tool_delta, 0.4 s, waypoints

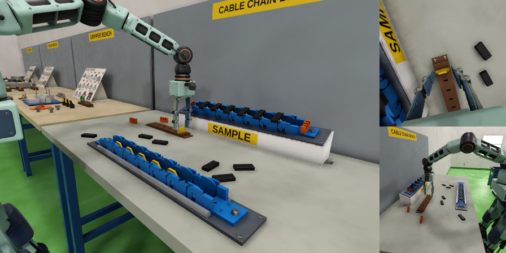R -29 231 892, 0 100 0, -70 0 -71, 55. Base. Camera 282, 1 26 97, 100 -2 0

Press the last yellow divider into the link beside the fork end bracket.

R500500517500500500499 B500500500
